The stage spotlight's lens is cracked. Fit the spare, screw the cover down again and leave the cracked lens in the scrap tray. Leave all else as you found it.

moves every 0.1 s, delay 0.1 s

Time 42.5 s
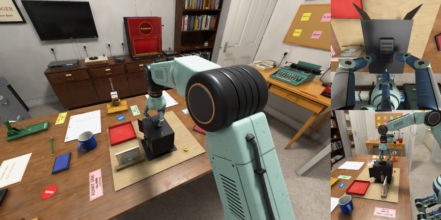C538 R496609374500600500600500491052t500466646i529517647m471517647e531529297

R501508501i499499500m501500500
R501516501m501500500
R501519501m501500500
R500516500m499500500
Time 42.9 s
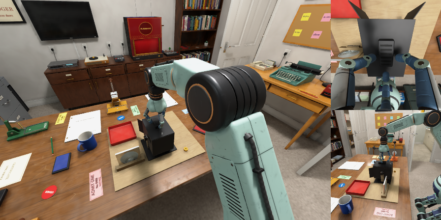C538 R496614374500600500600500491051t500466646i529517647m471517646e531529297

R500509500m499500500
Ri501500500
hold
Rt500505500i496498500m504498500
Rt500509500
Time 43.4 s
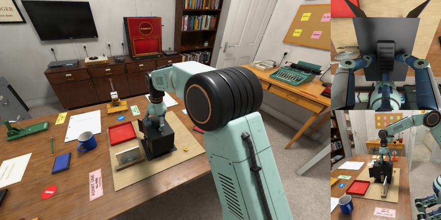C538 R496617374500600500600500491052t500466646i529516647m471517647e530530298

Rt500504500m504498500
Rt500504500i496498500m504498500
Rt500498500i500499500m504498500
Rt500501500i499499500m500499500
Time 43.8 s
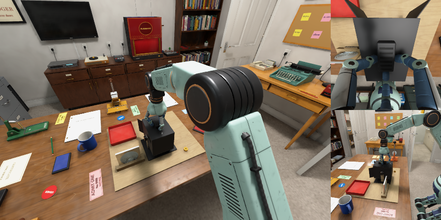C538 R496617374500600500600500491042t500472646i525515647m475515646e530530298

Rt500506498i492495497m507496497
Rt500513495i484490492m514492493
R500499500t500517493i479487489m518489490
R500493500i481487490m515492493
